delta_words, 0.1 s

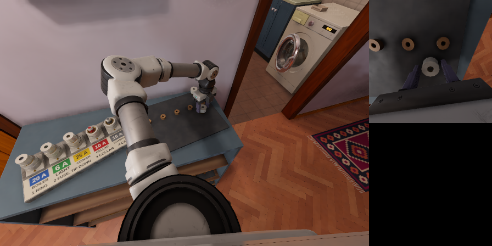R 97 580 532, -1 100 -1, 81 1 59, 52. Base. Camera 1422, 0 80 60, 100 0 0

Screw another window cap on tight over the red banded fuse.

R down 2 close 21
